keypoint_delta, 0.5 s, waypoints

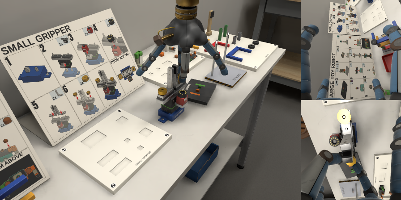R 94 411 718, 0 100 0, 1 0 100, 21, tips 0 -20 180, 133 0 168, -1 21 179, -132 0 168. L -342 201 161, 9 50 86, 96 19 -21, 195, tips 0 110 179, 110 0 179, 0 -110 179, -110 0 179. Camera 1387, -1 58 81, 100 1 0

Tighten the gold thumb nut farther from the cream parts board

R500501500534499508466499493t500497500i500500500m500504500r500500500 L500500500
